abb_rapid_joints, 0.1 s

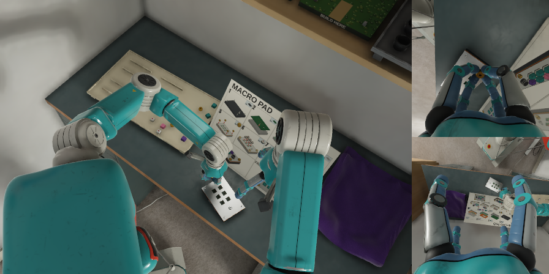R joints 122 17 -60 52 109 -115 -21, 419 35 559, 0 0 -100, -1 100 0, 126, tips 0 -73 123, 72 0 123, 0 72 123, -72 0 123. L joints 37 53 -52 111 -119 89 159, 383 273 78, -1 1 -100, -21 98 1, 9, tips 0 11 123, 12 0 123, 0 -12 122, -12 0 123. Torso joints 474. Base. Camera 194 -184 1245, 15 46 -88, 97 -25 4
T_ROB_R: MoveAbsJ [121.9,16.9,-59.9,51.7,108.7,-115.1,-21.1], vmax, fine, tool0;
T_ROB_R: g_MoveTo 126.1;
T_ROB_R: Set_thumb [0.0,-72.6,123.2];
T_ROB_R: Set_index [72.4,0.0,123.3];
T_ROB_R: Set_middle [0.0,72.4,123.3];
T_ROB_R: Set_ring [-72.4,0.0,123.3];
T_ROB_L: MoveAbsJ [37.1,53.5,-52.4,111.4,-119.5,89.0,159.3], vmax, fine, tool0;
T_ROB_L: g_MoveTo 9.4;
T_ROB_L: Set_thumb [0.0,11.2,122.6];
T_ROB_L: Set_index [11.8,0.0,122.7];
T_ROB_L: Set_middle [0.0,-11.6,122.5];
T_ROB_L: Set_ring [-11.7,0.0,122.7];
Set_torso [473.6];
Set_base [0.0,0.0,0.0];

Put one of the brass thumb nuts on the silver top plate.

T_ROB_R: MoveAbsJ [121.9,16.9,-59.9,51.6,108.7,-115.1,-21.2], vmax, fine, tool0;
T_ROB_L: MoveAbsJ [39.5,51.4,-53.1,104.4,-119.0,86.9,157.4], vmax, fine, tool0;
T_ROB_L: g_MoveTo 0.0;
T_ROB_L: Set_thumb [0.0,3.2,118.4];
T_ROB_L: Set_index [-1.3,0.0,115.5];
T_ROB_L: Set_middle [0.0,1.4,115.4];
T_ROB_L: Set_ring [1.3,0.0,115.6];
